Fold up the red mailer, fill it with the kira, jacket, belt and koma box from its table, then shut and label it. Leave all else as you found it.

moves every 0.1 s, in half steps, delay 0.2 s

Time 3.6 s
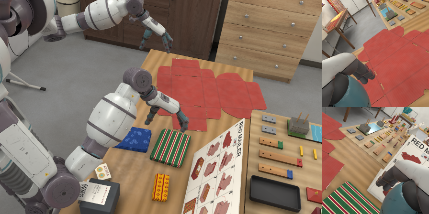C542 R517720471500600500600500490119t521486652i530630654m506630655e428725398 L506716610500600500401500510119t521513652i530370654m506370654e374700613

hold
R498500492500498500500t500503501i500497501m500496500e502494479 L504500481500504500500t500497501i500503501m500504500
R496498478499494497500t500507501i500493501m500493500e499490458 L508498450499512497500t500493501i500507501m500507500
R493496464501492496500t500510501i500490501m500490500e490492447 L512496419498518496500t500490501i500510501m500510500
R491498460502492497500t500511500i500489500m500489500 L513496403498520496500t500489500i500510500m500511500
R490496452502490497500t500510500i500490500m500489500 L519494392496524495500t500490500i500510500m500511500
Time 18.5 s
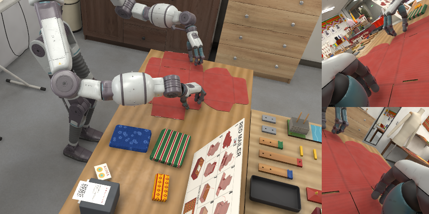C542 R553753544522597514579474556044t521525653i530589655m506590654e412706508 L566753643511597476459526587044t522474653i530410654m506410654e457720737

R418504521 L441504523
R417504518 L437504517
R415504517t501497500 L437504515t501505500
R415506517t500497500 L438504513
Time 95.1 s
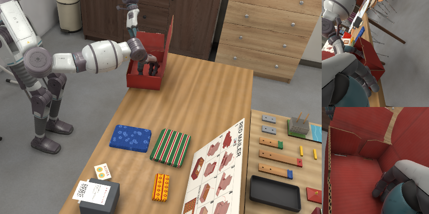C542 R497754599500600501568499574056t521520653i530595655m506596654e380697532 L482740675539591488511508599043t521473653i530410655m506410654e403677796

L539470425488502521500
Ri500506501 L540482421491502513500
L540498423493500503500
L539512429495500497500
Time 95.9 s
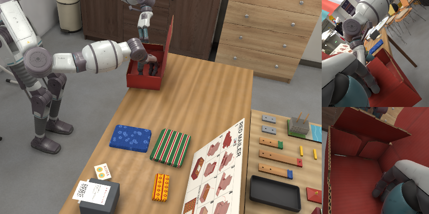C542 R497754599500600501567499574056t521519653i530595655m506596654e380697532 L494732648520594473509526596040t521473653i530417653m505410655e419689773

Rt501504500i500507501 L532568464527496506500i500493501
L523572487529498510500i500496501m500501500
L519568504526498511500
L515556510520498509500i500501501
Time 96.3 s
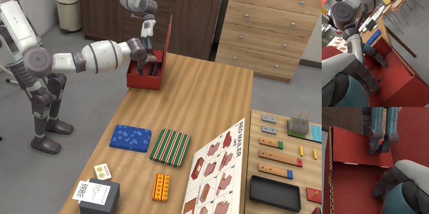C542 R497754599500600501568499574056t521520653i530596655m506597655e380697532 L501740638524596484508515599045t521474653i530408655m506409655e426693761

L510538510514500507500i500502500
L508522506508500503500i500503500
Li500503499
Li500503499
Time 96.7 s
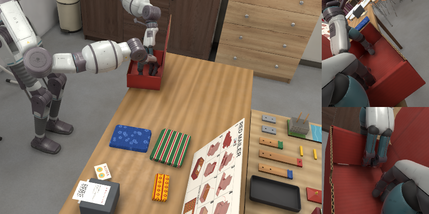C542 R497754599500600501567499574056t522520653i530596655m506597655e380698532 L502751640518598498507501600046t521474653i530406656m506409655e430693754

Rt500503500 Li500503499
Rm500501501 Lt500498501
L507508500t500496501i500501500
L507510500t500496500
L507512500t500495500
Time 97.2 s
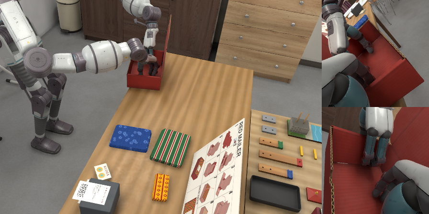C542 R497754599500600501567499574056t522520653i530596655m506597655e380697532 L502752641518598499507500600044t521473653i530408655m506410655e430693754

Ri499507500 Lt500495500
L507512497t500496500
L507512497t500496500
Ri499507501 L508512498t500496500
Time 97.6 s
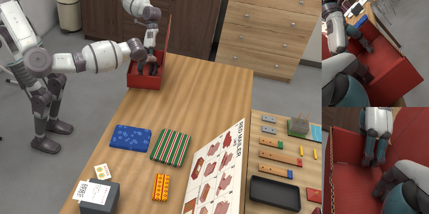C542 R497754599500600501567499574056t522520653i530596655m506596655e380698532 L503752641518598499507500600039t521468653i530408655m506410655e430693754

Rm500501501 L508510498
L507510497t500496500
Ri500508501 L507512497t500495498i500505499m500503499
Lt501483494i500513497m500506498
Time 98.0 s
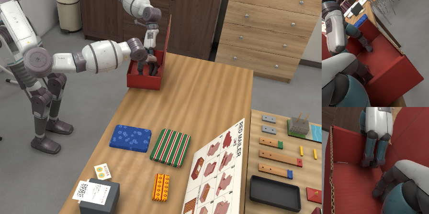C542 R497754599500600501567499574056t521520653i530596654m506596654e380697532 L503753641518598499507500600035t522464654i530408655m506410655e430694753

L507512497t503473490i500520495m500510497
L507512497t503470489i500519495m500509497
hold
Li499514497m500505499
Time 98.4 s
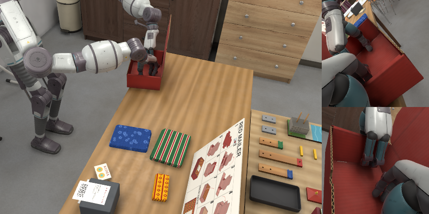C542 R497754599500600501567499574056t521520653i530596655m506596654e380697532 L503754641518598499507500600027t522461652i530414654m506414653e430694753

hold
hold
Rt500504501
hold
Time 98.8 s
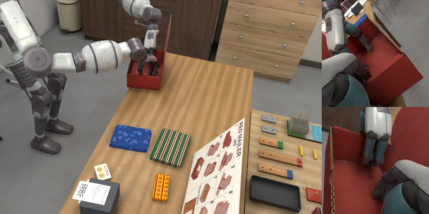C542 R497754599500600501567499574056t521520653i530596655m506596654e380697532 L503754641518598498507500600023t522460652i530417653m506417653e430694754

Ri499509501
L505508496
L507508500
Rt500503500 L506506502
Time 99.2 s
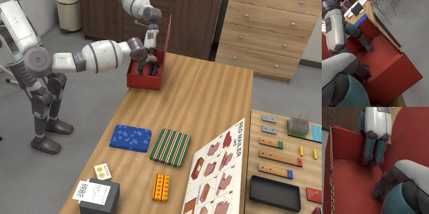C542 R497754599500600500568500574055t521520654i530596655m506597655e380697532 L503754641518598498507500600022t522459652i529417653m506418653e430694754

L507504505t503472490i500515496m500506498
Rt500503499i500509500m501500500 L507502505499500502500
L507498505
L507494505497500501500i500515496m500507498
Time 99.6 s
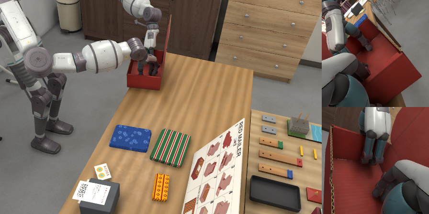C542 R497754599500600500567500574055t521520654i530596655m506597655e380697532 L503754642517598498507501600018t522456651i529417653m506418653e430694754

L507490505496500499500
Ri499509501m500500501 L506486502494502501500t502479491i500513496m500507498
L504486501494502501500i500512496m500505499
Lt501481492i500513496
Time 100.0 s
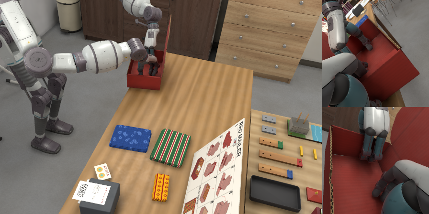C542 R497754599500600501567500574056t522519653i530596654m506596654e380697532 L503754644517598496507503600005t522448650i529424652m506423652e428694756

Rt499504500 Lt501480492i500513496m501506499
Li500514496m501507498
Lt501480492i499515495m501508497
R497546498i499505501m500499501 Lt501479492
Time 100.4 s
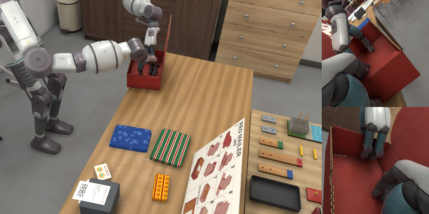C542 R497754599500600501567500574056t522520653i530596654m506596654e380697532 L504752644517598494508505600004t522448650i530424653m506423653e428694757

R496528499498498499500t499506500i500497500m500495500 L504500498501500503500t501479491i499516494m500509496
R494506498498496496500t499505500i500496500
R490466500496490492500m500495500 L505502496502500504500e509492497
R488426504495482487500t500504500i500495500m500495500 L502504497502500504500
R483410515494470481500t500504500i500496500m500495500 L499506497503500507500
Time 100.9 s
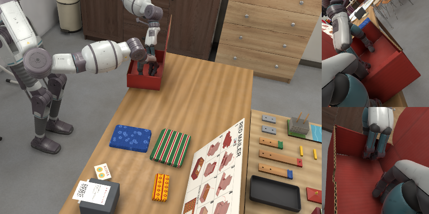C542 R496754599502600500566499575050t521523653i530594654m506592654e379698531 L504752644516599494508505600004t522447651i529424653m506423653e428693757

R471432524491460482500i500496500m500495500 L496510499
R469452532489452480500t500503500i500496500m500495500 L498512499503500507500
R471458531489452480500t500504500i500496500m500495500 L501512498
R473458540489452480500i500496500m500495500 L502510497504500505500
